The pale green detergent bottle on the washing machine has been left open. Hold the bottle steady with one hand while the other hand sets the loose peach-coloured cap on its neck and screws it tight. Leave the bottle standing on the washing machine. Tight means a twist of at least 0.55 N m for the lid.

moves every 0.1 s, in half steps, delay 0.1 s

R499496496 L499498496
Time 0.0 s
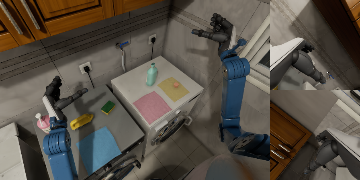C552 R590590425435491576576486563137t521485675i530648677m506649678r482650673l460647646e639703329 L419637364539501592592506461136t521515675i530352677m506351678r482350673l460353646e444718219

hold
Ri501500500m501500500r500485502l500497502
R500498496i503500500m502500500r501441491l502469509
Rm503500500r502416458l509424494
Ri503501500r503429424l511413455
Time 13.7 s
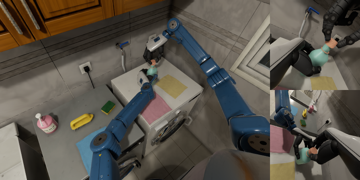C552 R534674457500600502402500479029t522539677i534588678m508591678r485561579l469559572e620648380 L532710456557544570578500437055t521472676i529396678m506395678r482397673l461398655e467669298

R503494490507500502500
R503496490507500502500
R502498493505500502500
R500504496
R499508498
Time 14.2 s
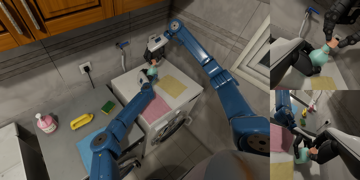C552 R534674456498600507402500479029t522539677i534588678m508591678r485561579l469559572e624649379 L532710456557544570578500437055t521472676i529396678m506395678r482397673l461398655e467669298

R499508498
R499508496
R500508496
R500508496
R499506496
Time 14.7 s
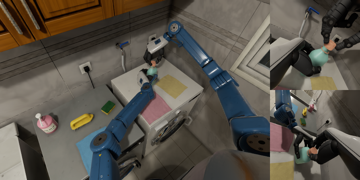C552 R534677456498600507402499479029t522539677i534588678m508591678r485561579l469559572e624650378 L532710456557544570578500437055t521472676i529396678m506395678r482397673l461398655e467669298

R499508496
R500508496
R500508496 Lt502468493
R499506496
R499506498
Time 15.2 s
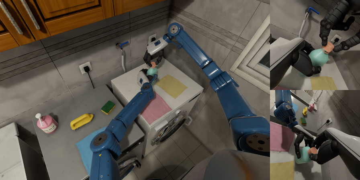C552 R534679456498600507402499479029t522539677i534588678m508591678r485561579l469559572e624651378 L532710456556544570578500437055t521472676i529396678m506395678r482397673l461398655e467669298

R501496497
hold
hold
L499496496
hold
hold
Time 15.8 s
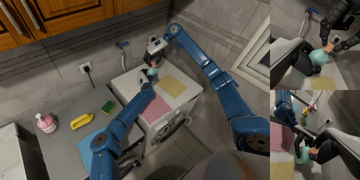C552 R534679456498600507402499479029t522539677i534587678m508591678r485561579l469559572e624651378 L532710456557544570578500437055t521472676i530396678m506395678r483397673l461398655e467669298

R499498496501534502500t501535488i497486495m500480491
R499498496499570503500t502538487i497484494m500478490
R501498497500580504500t502539486e552528469
R499500498500576506500t503539486
R497500499502574506500
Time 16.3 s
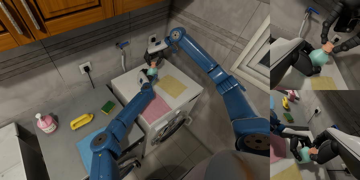C552 R534679456499600506403498526029t521539677i534587677m509591678r485561579l469559572e633654374 L532710456556544570578501437055t521472676i530396678m506395678r483397673l461398655e467669298

R499500498502574506500
R499500498502572506500
R499500498501574504500
R499500498500578504500
R497500499500580504500e453534505
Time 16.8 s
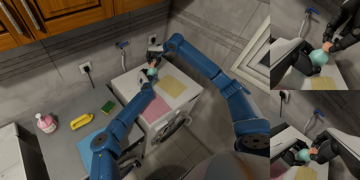C552 R534679457498600506443494582029t521539677i534587677m509592678r485561579l469559572e639658369 L532710456556544570578501437055t521473676i530396678m506395678r483397673l461398655e467669298

R497500499501588504500
R500500500501594502500 Lt503468493
R500500500501598502500t505539486m498477489
R500500500499598503500
R499498498500574500500
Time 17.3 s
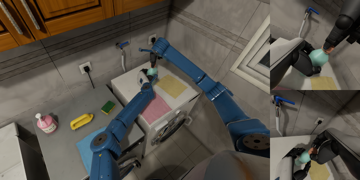C552 R534679457496600507526495597029t521539677i534587677m509591677r485561579l469559572e622666372 L532710456556544570578501437055t521473676i530396678m506395678r483396673l461398655e467669298

R499498496500542496500
R500498496499526496500e463492510
R500498496499522498500e477482513
R499496498500520500500e495458521
R499496498500520500500e519422533
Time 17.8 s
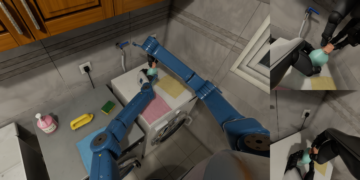C552 R534680457498600507559496581029t522539677i534588677m508591677r485561579l469559572e607666375 L532710456556544570578501437055t521473676i530396678m506395678r483397673l461398655e467669298

R501498497500522500500e524406536
R505498496498522501500e513418529
R503496497499522503500e503426525
R503496497499514503500
Re496484506 L499496496
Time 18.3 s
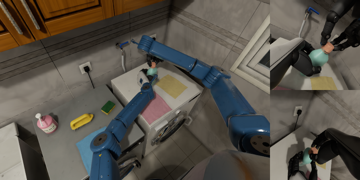C552 R534680458498600508574496568029t522539677i534588677m508590677r485561579l469559572e612645383 L532710456557544570578501437055t521473677i530396678m506395678r483397673l461398655e467669297

Rt502537487m500479491 Lt504468493
R501498497500500500500
Rt501529491i497488496m500483493
Rt500513497i499495498m500493497 L499496496
R500498496502498499500t500501500i501500500m499500500
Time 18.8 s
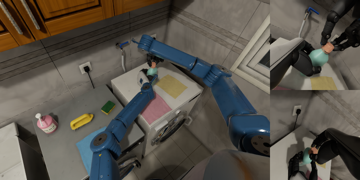C552 R534680458498600507574497567029t522539677i534588678m508590677r485561579l469559572e613643383 L532710456556544570578501437055t521473677i530396678m506395678r483397673l461398655e467669298

Rt500500499i501500500m499501500
R500498496500496500500t500500499i500501500
R502506495500494500500t499500500m500501500
R503514492499488498500t499499500i499502500m500502500
R503512492501458497500t499496500i499508500m501506500r500499502l500499502
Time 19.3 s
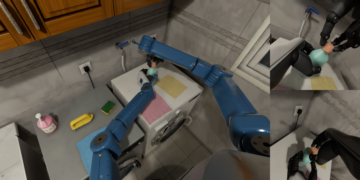C552 R534681457498600507571497570035t523536677i535590678m507592677r485561579l469559572e614643383 L532710456556544570578501437055t521473677i530396678m506395678r483397673l461398655e467669297

R500502494503426497500t499495500i499512500m501508501r500498506l501498505
R502496495502408495500t499496500i499511500r500498505l502496506e600476477
R500494496500404496500t499499500i500504500r500498509l501498507
R500494496501406497500r500500506
R498494494502410499500r500500505l500500504
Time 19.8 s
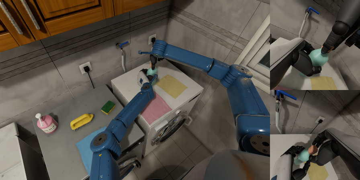C552 R535683457501600506505494600049t522531677i533602678m508600678r486558588l469556579e634639378 L532710456556544570578500437055t522472677i529396678m506395678r483397673l461398655e467669297

R499492496501418502500t500501500i500499500r500500503e567470474 L499496496
R499492496501426502500r500500503l501500502e549470481
R501492497501432502500r500500502l501500502e530478489
R499494498501436502500r500499502l501500502
R499494498501440502500
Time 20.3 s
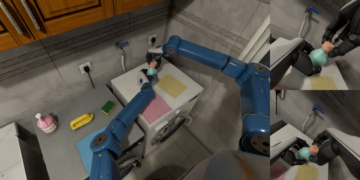C552 R535683457500600506437495578047t522532677i534601678m508600678r486558593l470556583e649632373 L532710456557544570578500437055t522472677i529396678m506396678r483397673l461398655e467669297

R499494498501442502500 L499496496
R499494496500440500500 Lt501468492r500504499
R499494496502440499500
R499494496502440499500
R499494496499438498500
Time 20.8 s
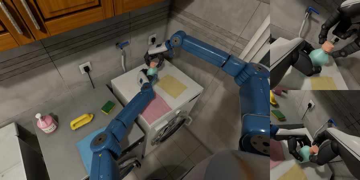C552 R535682457499600508405496532047t522532677i534601678m508600678r486557594l470556584e648632373 L532710456557544570578500437055t522472677i529396678m506396678r482397673l461398655e467669297

R497496497499434496500
R497494497500430496500
R497494497499448498500
R497492497499478498500
hold
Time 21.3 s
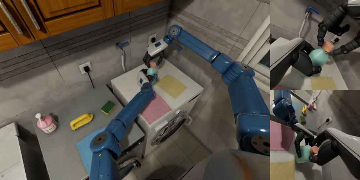C552 R535682457497600507402499479047t522532677i534601678m508600678r486557594l470556584e635635379 L532710456557544570578500437055t522472677i529396678m506396678r482397673l461398655e467669297

hold
Rm500499500 L501496497
R496496500500502500500t500504500i500497500m500496500
Rt500505500i500496500m500495500
R499496498500502500500i500496500m500495500 L499496496
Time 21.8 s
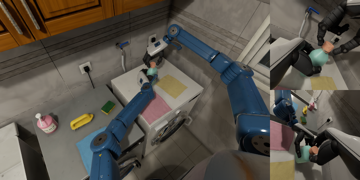C552 R534682457498600507402500479044t522534677i534599678m508598678r486557594l470556584e633635380 L532710456556544570578500437055t522472677i529396678m506396678r482397673l461398655e467669297

R501496497500502500500t500504500i500496500m500495500e493496503
R500496496500502500500t500504500i500496500m500495500 Lt500468492m501509498
R499496496500502500500t500504500i500496500m501500500
R499498496500502500500t500499500i500496500
Ri500499500m500501499
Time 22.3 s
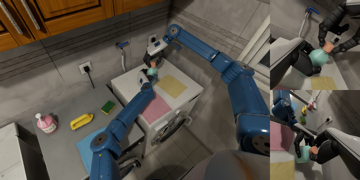C552 R534682457498600507402500481034t522539677i534594678m509595679r486557594l470556584e634634380 L532710456556544570578500437055t522472677i529396678m506395678r482397673l461398655e467669297

R501498497500506500500t501514496i499494498m499490497r500500498l500500499
R501498497501532502500t502527492i498489496m499485495r500500496l501500496
R500498496500560504500t501520495i499492498m500489497r500500496
R502496495500570504500t502521495i499491498m500489497r500500496l501501496
R502496495500566506500t502525493i498489497m500487495r500500496l501501496 L500496496
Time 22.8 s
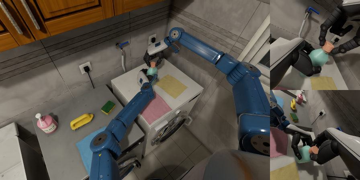C552 R534682457499600506401498512031t521541676i534592677m509593678r486557590l470556581e640634377 L532710456557544570578500437055t522472677i530396678m506395678r482397673l461398655e467669298

R500498496502562506500t503529491i498486496m499484494r500501496
R499498496501562504500t504533489i497484495m499482493r500501496l500501497
R499498496501560504500t504536487i497482494m499480492r500501496l500501497e510510492
R499498496501558504500t505537486r500501496l500501497e498532494
R499498498501562504500r500501496l500501497e484550498 L499498496
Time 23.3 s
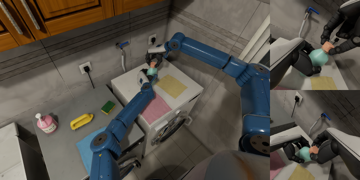C552 R534682457498600506428495569030t521542676i533592678m509593678r486558583l470558575e650634372 L532710456557544570578500437055t521472676i530396678m506395678r482397673l461398655e467669298

R499498498501570504500e466570500
R499498496501576504500t504536487r499502498l500501498e446584504
R499500498501582502500
R499498498501574502500
R499498498502540499500m499480491r500502499
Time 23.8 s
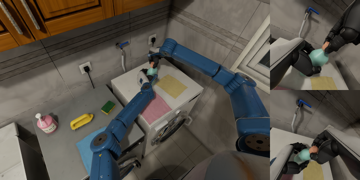C552 R534682457497600506484493598029t521542676i533592678m509593678r486560580l469559572e641648373 L532710456556544570578501437055t521472676i530396678m506395678r482396673l461398655e467669298

R501498497501512497500
hold
L500498496
R499498498502504499500
R499498498500518500500
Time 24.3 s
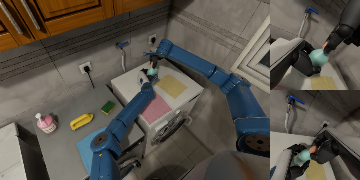C552 R534682457498600506496493600029t520542676i533592678m508593678r486561579l469559572e637650374 L532709456556544570577501437055t521472676i530396678m506395678r482396673l461398655e467669298

R499498498500532500500
R499498498501536502500t508535487m499479491 L496498495
R501498497501538502500
R503498497500538500500 Lt503469492r500504499
R501498497500538500500t512536487
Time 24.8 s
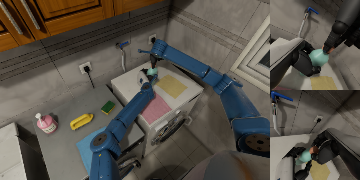C552 R534682457497600506525494597029t516542675i533591677m508594678r486561579l469559572e629653376 L532709456557544569577501436055t520472676i530396678m506395678r483395673l461398655e467669298

R499498498500538500500 L497500497
R501498497500534500500t516536487m499477490
R500498496499526498500 Lt505469493
R501498497501518497500t519536487
R499496498500496500500 L499496496500500500500
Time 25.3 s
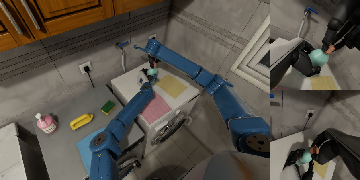C552 R534682457498600506550495587028t513543675i534589677m508594678r486561579l469559572e619656378 L532709456558544569576501435055t519472676i530396678m507394679r483394673l461398655e466669298

R501496497 Lt507469493r500505499
Rt520537487 L501496497
hold
hold
R499496496503510501500
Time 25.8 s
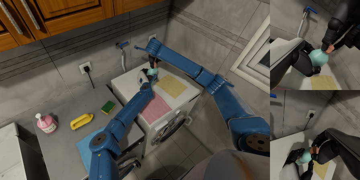C552 R534682457498600506546496589029t515542675i534590677m508594678r486561579l469559572e620656377 L532709456559544568575501434055t519472676i530396678m507394679r482394673l461398655e466669298

R500496496503516501500t520537486
R500496496501514502500 Lt508469493
hold
Rt522538486 L499496496
hold
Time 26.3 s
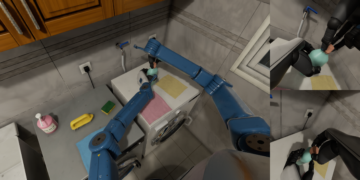C552 R534682457497600506551496586029t515542675i534590677m508594678r486561579l469559572e618656378 L532709456559544568575501434055t519472676i530396678m507394679r482394673l461398655e466669297

Rt516529491i497488496m500483493 Lt506477496i499513497m500508498r500504499
Rt506510498i499496499m500494498 Lt502492499i500504499m500503499r500501500
R499496498502504499500t499500500i500501500m499500500 Lt500501500i500499500m500499500r500499500
R499496498502502499500t500499500m499500500 Ll500499500
R499498498500500500500i500501500m500501500 Li500499500m500499500r500499500l500498500
R500498496t502500500i500501500 Lt501500500i500499500m500499500r500499500
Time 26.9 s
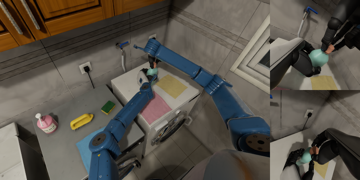C552 R534682457497600507550496586033t514539676i534591677m508595678r486561579l469559572e618656378 L532709456558544568576501435059t519474676i530394679m507393679r482393673l461398655e466669297

R500494496502500499500t502498500i500503500m500503500 L500496496t500502500i500497500m500497500r500497500l500496500
R500480494507498502500t503493500i500508500m500507500r500498503l501498503 L494490490t501506500i500493499m500494499r500494500l500491500
R501462491512498504500t506488500i499513500m500509500r500496505l500498505 L486484480t501510500i500491499m500492499r500491500l501489500
R505440481517500506500t507485500i500513500m501510499r500497509l501496506 L471472464t502511500i500490499m499491499r500489500l500484500
R507428467523500509500t504488501i500511501m501510500r500499506l501498507e531488497 L462462452t501511501i500490501m499491500r500489500l500485500e435498480
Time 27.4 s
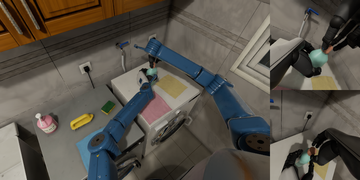C552 R535678457496599511550492587047t517533676i534599677m508602678r486559582l469557575e620656377 L531708454557544569577501436071t520480676i530387678m506387678r482387673l461389655e463670296

R514434452524500508500t501491501i500510501m501511500r500500504l501500505e544490492 L456458446t501510501i500490501m499490500r500489500l500488500e428492478
R519450437524500508500t499495500i500507500r500500503l500501504e552498484 L458460447t500508500i500492500m500491500r500492500l500493499e431492477
R525468424524500508500t500497500m500503500r500500503l500500503e558504478 L459460449l500496499e434492474
R526482422524500508500r500500503e558506473 L461462449t500502500e439490474
R523492427522500507500r500500503l501500502e550504474 L465466453e446488476
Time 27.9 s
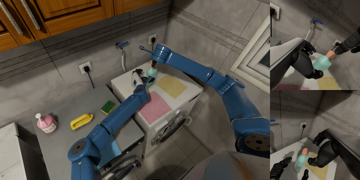C552 R538663444488593534551476583075t521519676i534614678m509615678r486558590l469556583e634654374 L520698441557544569577501436099t521494676i530373678m506373678r482372673l461371654e443669289

R518498440515500505500l501500501 L471472462e459490482
R510502464508500503500 L481482479
hold
hold
R499498498
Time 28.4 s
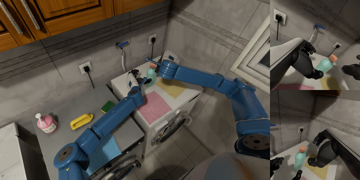C552 R542662432484587547552467579076t521518677i534614678m509615678r486558593l470555585e643654369 L513692433557544569577501436101t521495677i530373678m506372678r482372673l461369654e433668284

hold
hold
L502496493
hold
hold
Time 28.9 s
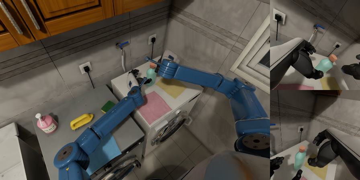C552 R542662432484587546552468579076t521518677i534614678m509615678r486558593l470555585e643654369 L514692433558544569576501435101t521495677i530373678m506372678r482372673l461369654e433668284

L499496498
hold
R500496496
hold
hold
hold
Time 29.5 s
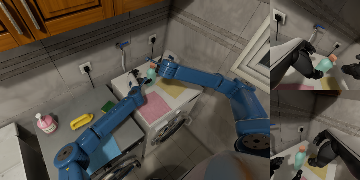C552 R542662432484587546552468579076t521518677i534614678m509615678r486558593l470555585e643654369 L514692433558544569576501435101t521495677i530373678m506372678r482372673l461370654e433668284

hold
hold
hold
hold
hold
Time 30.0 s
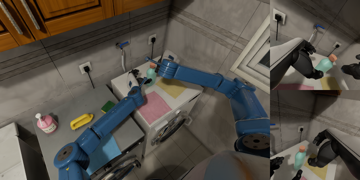C552 R542662432484587546552468579076t521518677i534614678m509615678r486558593l470555585e643654369 L514692433558544569576501435101t521495677i530373678m506372678r482372673l461370654e433668284

done
